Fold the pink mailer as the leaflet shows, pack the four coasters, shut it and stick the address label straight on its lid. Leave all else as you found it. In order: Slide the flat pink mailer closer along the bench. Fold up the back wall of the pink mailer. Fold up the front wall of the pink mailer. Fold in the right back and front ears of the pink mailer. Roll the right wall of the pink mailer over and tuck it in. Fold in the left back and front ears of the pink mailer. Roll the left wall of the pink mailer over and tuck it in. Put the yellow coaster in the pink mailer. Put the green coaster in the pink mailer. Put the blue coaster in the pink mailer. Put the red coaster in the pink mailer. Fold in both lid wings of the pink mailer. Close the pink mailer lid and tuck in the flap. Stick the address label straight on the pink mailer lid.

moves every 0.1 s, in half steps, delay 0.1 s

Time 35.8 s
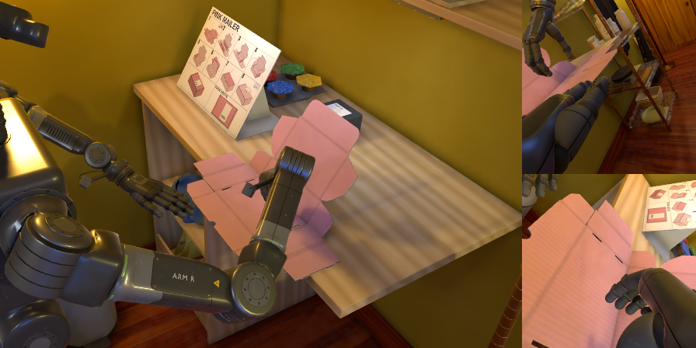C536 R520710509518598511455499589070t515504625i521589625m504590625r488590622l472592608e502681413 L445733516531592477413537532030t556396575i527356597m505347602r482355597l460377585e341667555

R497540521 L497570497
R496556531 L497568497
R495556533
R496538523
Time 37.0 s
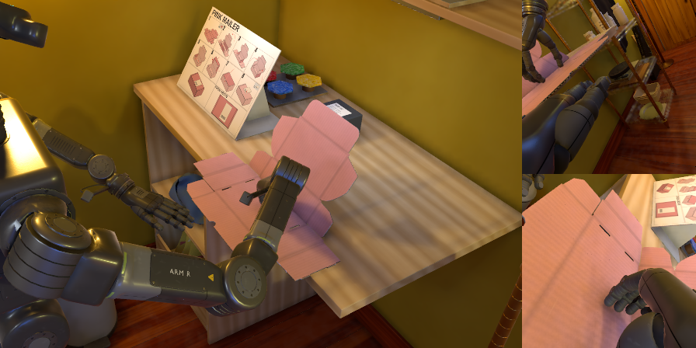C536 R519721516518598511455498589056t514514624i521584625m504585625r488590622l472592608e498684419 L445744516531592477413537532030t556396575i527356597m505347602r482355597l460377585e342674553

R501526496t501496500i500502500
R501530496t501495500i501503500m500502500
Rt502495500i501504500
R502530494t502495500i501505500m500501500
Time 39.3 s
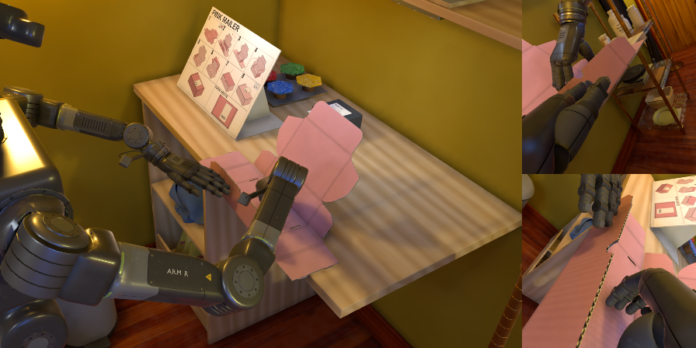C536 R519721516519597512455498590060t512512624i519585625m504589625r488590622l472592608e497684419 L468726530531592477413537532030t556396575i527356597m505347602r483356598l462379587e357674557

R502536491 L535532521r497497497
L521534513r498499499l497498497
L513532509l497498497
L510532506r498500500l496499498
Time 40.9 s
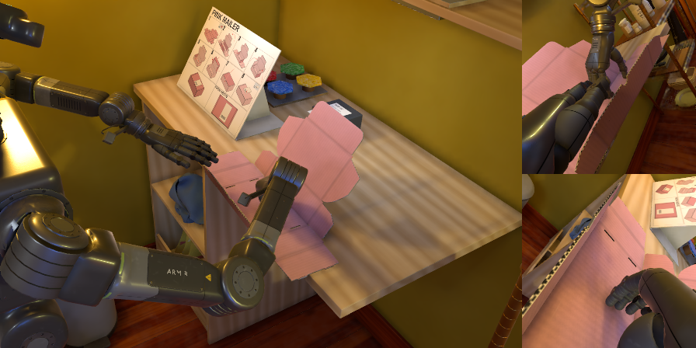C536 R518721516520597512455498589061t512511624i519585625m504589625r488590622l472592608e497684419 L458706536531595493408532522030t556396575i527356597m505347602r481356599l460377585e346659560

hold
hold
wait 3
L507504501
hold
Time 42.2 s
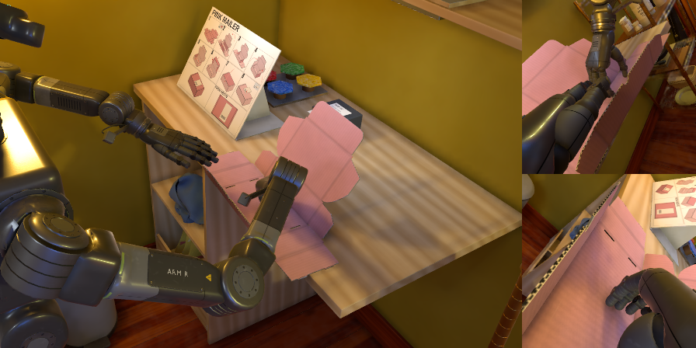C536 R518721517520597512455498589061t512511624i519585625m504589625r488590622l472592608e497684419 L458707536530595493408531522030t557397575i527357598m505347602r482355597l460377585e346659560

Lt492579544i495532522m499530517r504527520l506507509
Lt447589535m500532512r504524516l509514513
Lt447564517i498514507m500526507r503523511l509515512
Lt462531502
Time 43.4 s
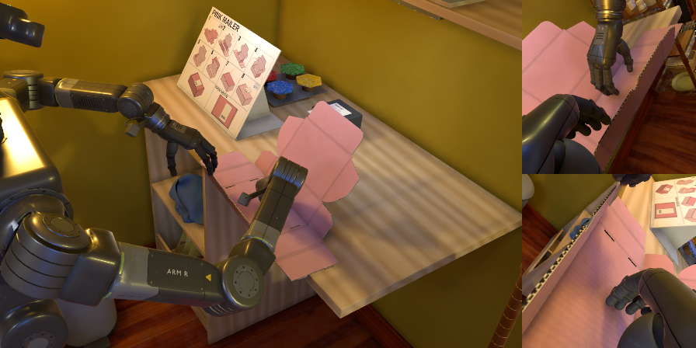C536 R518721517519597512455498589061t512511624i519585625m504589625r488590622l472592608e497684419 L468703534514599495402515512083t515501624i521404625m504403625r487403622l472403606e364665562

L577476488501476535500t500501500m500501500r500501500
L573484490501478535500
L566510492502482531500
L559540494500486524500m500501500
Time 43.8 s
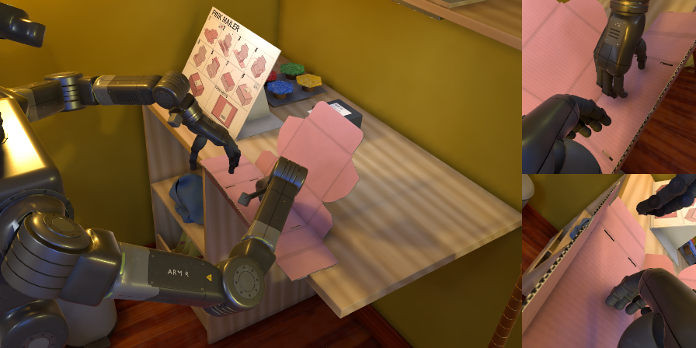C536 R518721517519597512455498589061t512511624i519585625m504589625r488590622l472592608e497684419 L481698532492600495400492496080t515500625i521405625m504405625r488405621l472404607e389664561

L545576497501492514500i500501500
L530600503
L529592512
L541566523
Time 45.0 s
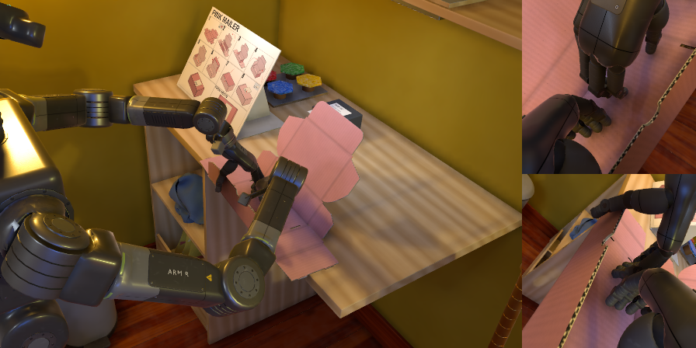C536 R519721517519597512455498589061t512511624i519585625m504589625r488590622l472592608e497684419 L496718534481598495402481490080t515501624i521406625m504406625r488405621l472404607e405671553

L501518501
L501522501
L501524501t500498500
Li500499500m500498501
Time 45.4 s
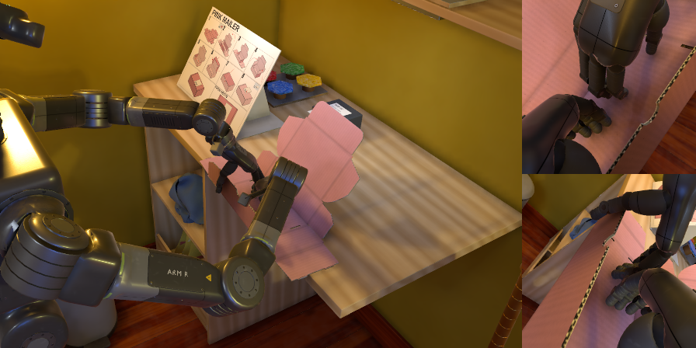C536 R518721516520597512455498589061t512511624i519585625m504589625r488590622l472592608e497684419 L496719534483598495402483490079t515501624i521407625m504408624r488405621l472404607e404671553

L499524501m500497501
L499524501m500496501
Li501497500m500495502
Lt500500501
Lt499504500i499500500m500500501
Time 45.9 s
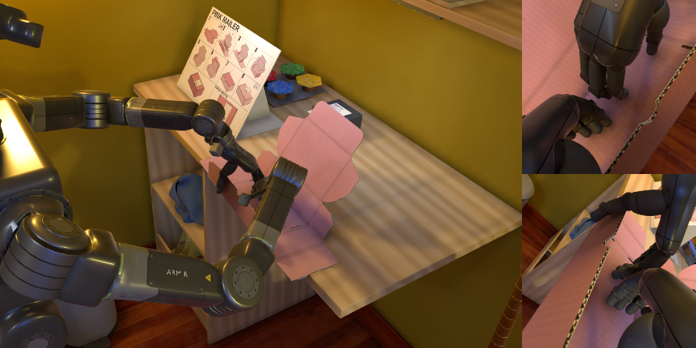C536 R518721516520597512455498589061t512511624i519585625m504589625r488590622l472592608e497684419 L496719534485599495402484490077t515500624i521407626m504408625r488405621l472404607e404672553

Lt498508500i499500500m499500500
Lt498504500
Lt498500500m500499500
Lt498500499i500499500
Lt499498500
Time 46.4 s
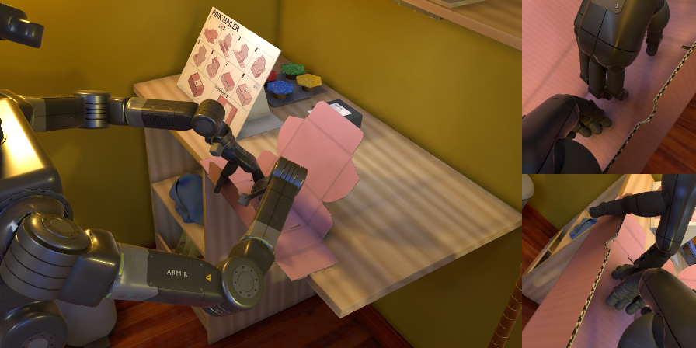C536 R518721516520597512455498589061t512511624i519585625m504589625r488590622l472592608e497684419 L496719534485599495402484490083t513506624i520408625m504409624r488405621l472404607e404672553

Lt499495501
hold
hold
hold
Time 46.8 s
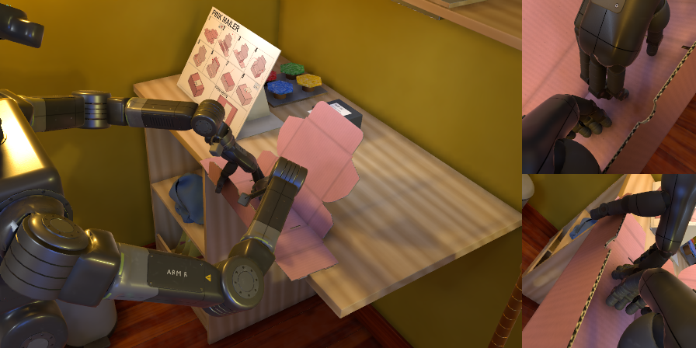C536 R518721516520597512455498589061t512511624i519585625m504589625r488590622l472592608e497684419 L496719534485599495402484490080t512503625i521408625m504409624r488405621l472404607e404672553

L497516500t503498499i500498500m500496501
L497510500t504498499i501497500
L494508500t504498499m500495501
L494506500m500496502
L494506500
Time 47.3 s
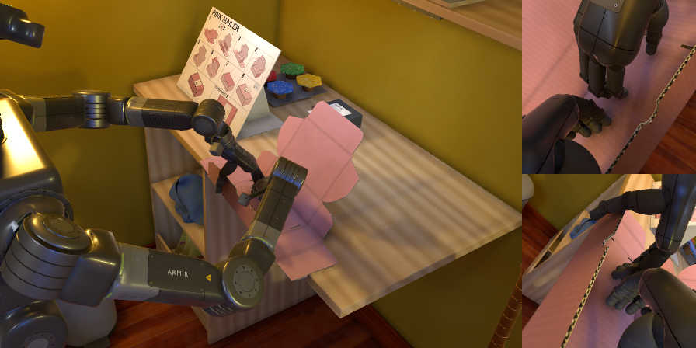C536 R518721516520597512455498589061t512511624i519585625m504589625r488590622l472592608e497684419 L496719534484599495402483490079t516500624i521406625m504407624r488405621l472404607e404672553

hold
Li500501500
Lt499500501
hold
L501512501t499500501m500500501
L501518501t499500500m500501500
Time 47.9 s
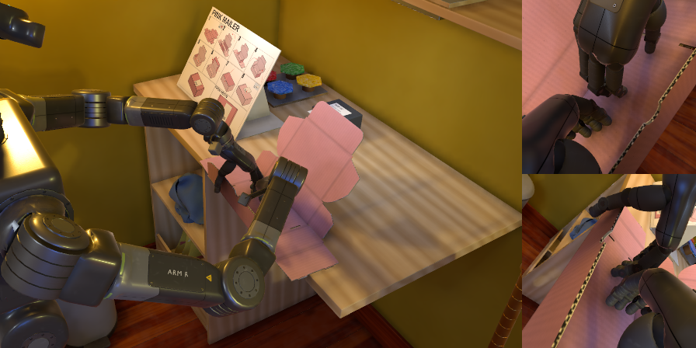C536 R518721516520597512455498589061t512511624i519585625m504589625r488590622l472592608e497684419 L495718534483598495402483490081t516501624i521406625m504404626r488405621l472404607e403671553

L501524501t499499500
L499526501t499499500
L499526501m500500501
L497528500t499499500m500500502
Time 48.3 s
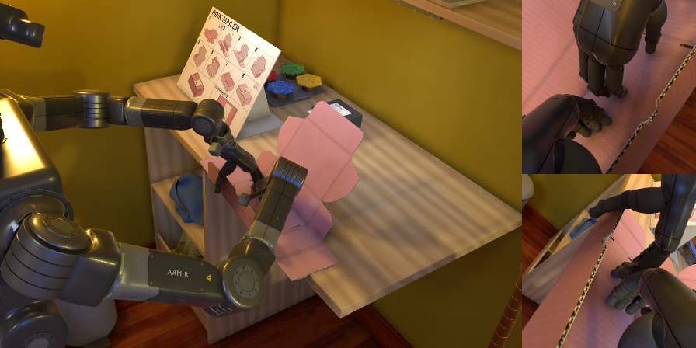C536 R518721516520597512455498589061t512511624i519585625m504589625r488590622l472592608e497684419 L495719534484599495402484490081t515501624i521406625m504406624r488405621l472404607e403672553

hold
Lt499498500i499499500
hold
Lm500498502
Lm500498503
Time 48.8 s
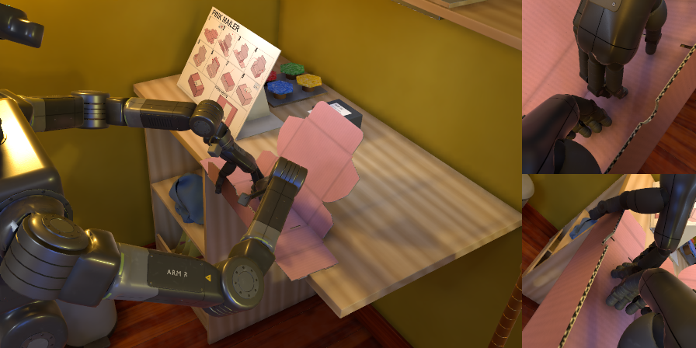C536 R518721516520597512455498589061t512512624i519586625m504589625r488590622l472592608e497684419 L496719534485599496402485490079t514500624i521407625m504407624r488405621l472404607e403672553

R506498500499500501500t503501500i502497500m500495500r500495500l500495501 L496528502i500498500
R506478481497504503500t503506500i502495500m500494500 L496530502i500498500
R506454463499508504500t503512499i502491500m500493500 Lt500500501
R511444448500518508500t501496500i501501500m500499500 Li500501500m500494503
R514450451503526511500m500502500
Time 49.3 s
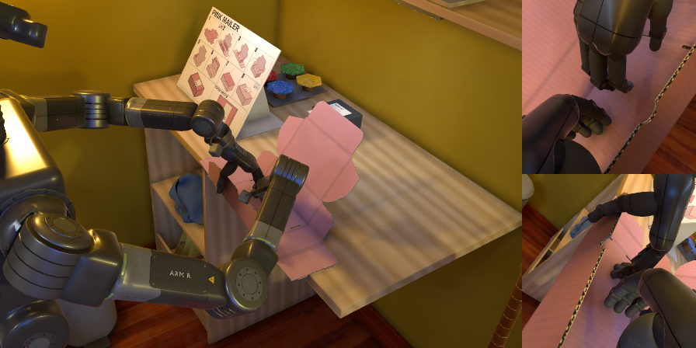C536 R519717513519598510458499591050t515517624i521581625m504583625r488585622l472587609e499684416 L497719534486599496402485490078t514501624i521405625m504410625r488405621l472404607e403672553

R516468464504526514500 Lt501498500m500492502
Rt500497500 Lm500491502
Lm500491502
Lm500490502
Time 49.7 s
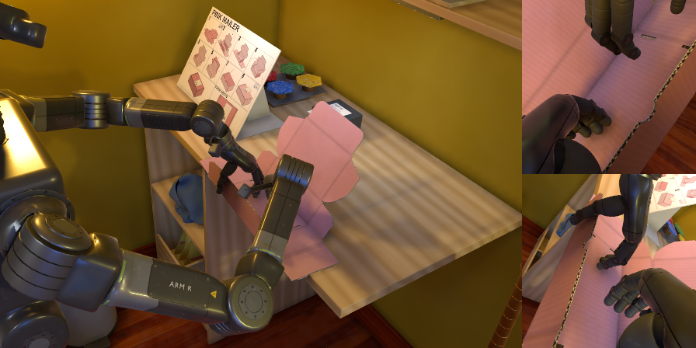C536 R521710506514599510471494596060t515510624i521584625m504584625r488585622l472586609e501684409 L496719534486599496402485490078t515500625i521406625m504409625r488405621l472404607e403672553

R503496500500502503500 Lm500489502
R509482492502512507500
R517474483502522513500 Lt500501500m499488502
R524476473502532515500
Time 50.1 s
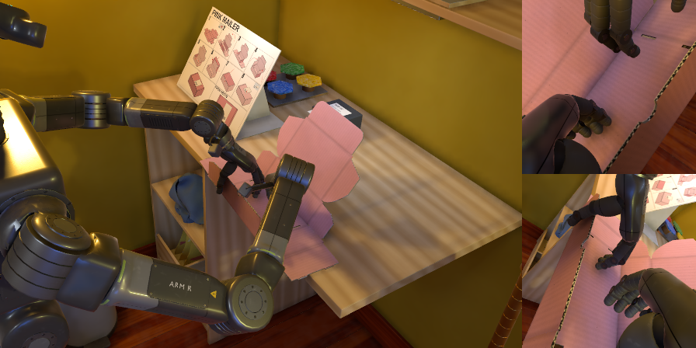C536 R522709505512599510474493596060t515509624i521584625m504584625r488585622l472586609e501684409 L496719534486599496402486490078t515500625i521406625m504409625r488405621l472404607e403672553

R526486464504536520500 Lm499487502
R526492462504538520500 Lm499486501
R526492459505536521500
R525492460504536520500 Lt500500499m500485501
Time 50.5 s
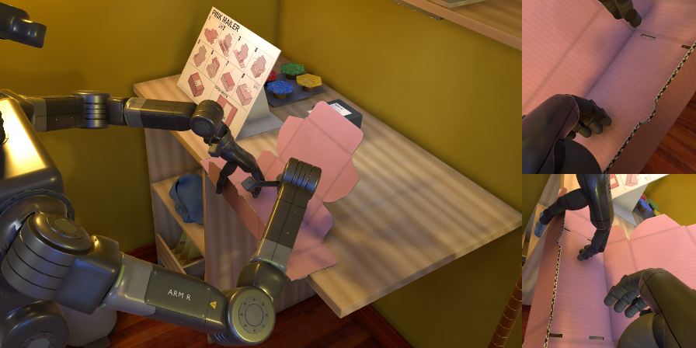C536 R526706499503599511497489599060t515509624i521584625m504584625r488585622l472586609e502685403 L496719534486599496402485490079t515501625i521406625m504408625r488405621l472404607e403672553

R527492460505536521500
R527494460503538521500 Lm500485501
R527494460505538521500
R527494460504538520500 Lt500499500m499484501
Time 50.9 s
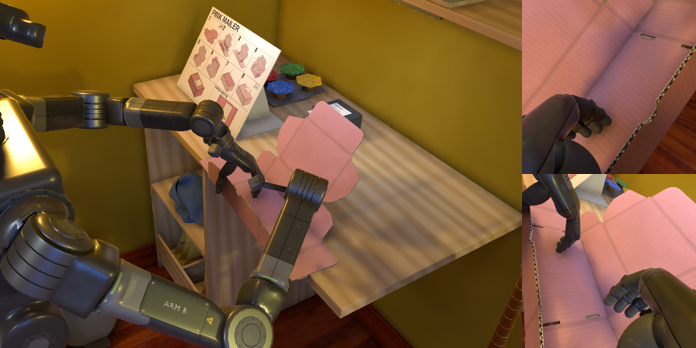C536 R530704492493599515522487597060t515509624i521584625m504584625r488585622l472586609e501687395 L496719534486599496402485490079t515501624i521406625m504408625r488405621l472404607e403672553

R526494462504536520500
R526494464503536521500 Lt500499501m499483501
R528498469504536522500
R530502473505538521500 Lm500483501
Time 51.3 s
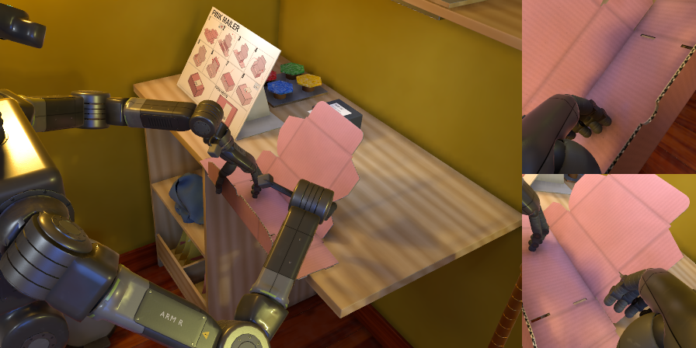C536 R534702484484597521546489588060t515509624i521584625m504584625r488585622l472586609e500689389 L496719534486599496402485490079t515501624i521406625m504407625r488405621l472404607e403672553

R539510481505536518500 Lm500482501
R559528494505534515500
R577546513505530512500 Lm500482500
R576564541503526508500 L496532502t499500500
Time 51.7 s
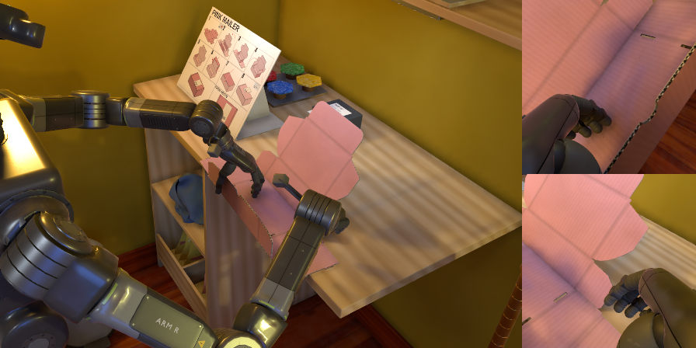C536 R541704480478593529567493574060t515509624i521584625m504584625r488585622l472586609e498690386 L496719534486599496402485490079t515501624i521406625m504407625r488405621l472404607e403672553

R558570567503518505500 Lm500482500
R525572592500510503500
R495560590 L496530502
R469528547 Lt500499500m500481500
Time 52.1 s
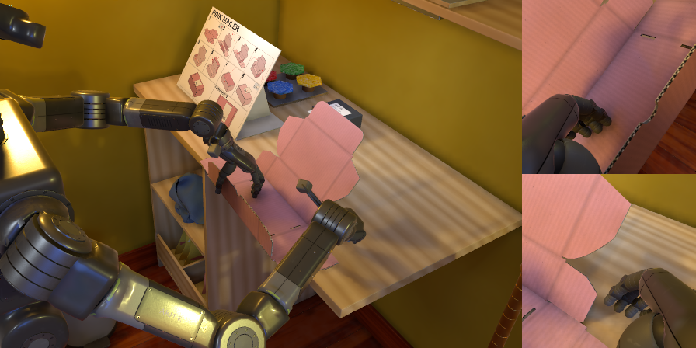C536 R551716490477591534576495565060t515509624i521584625m504585625r488585622l472586609e498691398 L496719534486599496402486489080t515501624i521406625m504407625r488405621l472404607e403672553

R456498498
R451480467
R448482465500500497500
R443488476500498494500i500499500 L496528502m499480500
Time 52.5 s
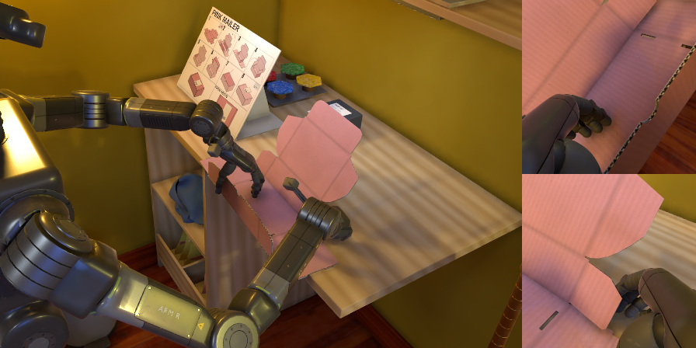C536 R544718493478592533576495564061t515509624i521585625m504585625r488585622l472586609e495694398 L496719534486599496402485490079t515500624i521406625m504407625r488405621l472404607e403672553

R439494491502500489500
R438496509507502483500i500498500 Lm499480499
R441496528513504477500i500497500
R450496544514506469500
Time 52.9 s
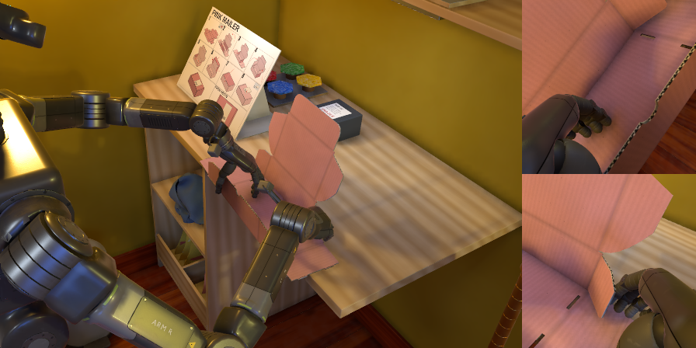C536 R533716490485592535576488564061t515509624i521586625m504585625r488585622l472586609e490700391 L496719534486599496402485490079t515500624i521406625m504407625r488405621l472404607e403672553

R462498555511508467500i500497500
R474502562508510464500
R487504566505512464500 Lt499500500
R500508567504514466500
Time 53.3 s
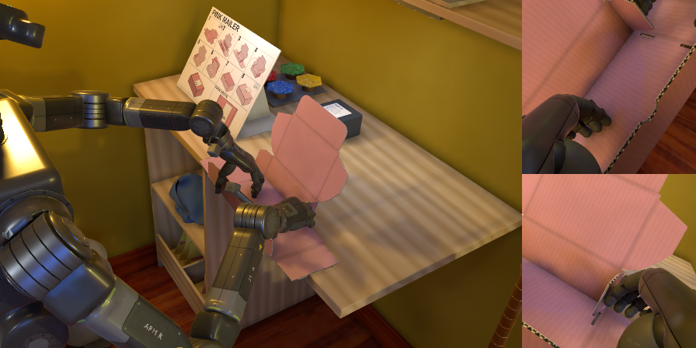C536 R526715499506590543575468558060t515509624i521583625m504585625r488585622l472586609e482707394 L495719534485599496402485490080t515500624i521406625m504406625r488405621l472404607e403672553

R515504559501514472500e483504552
R532482536499506486500i500501500e522480533
R549454514496496499500
R559442497492490506500i500502500
